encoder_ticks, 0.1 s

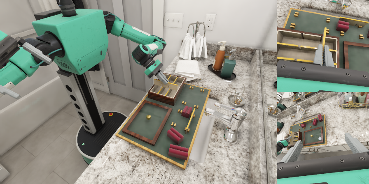R joints -6 75 60 130 -79 92 38, 403 -437 405, 71 27 -65, 9 -95 -31, 110. L joints 58 29 -70 122 -161 96 73, 586 67 114, 74 -2 -67, -2 -100 0, 4. Torso joints 679. Base. Camera 822 -574 599, -43 65 -63, 86 50 -7
1978,2906,2730,3524,1147,3094,2483,110,2706,2375,1255,3437,219,3144,2881,4,679,0,0,2048

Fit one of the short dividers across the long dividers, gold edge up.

1978,2907,2730,3524,1147,3094,2483,110,2716,2377,1237,3436,223,3154,2903,0,678,0,0,2048
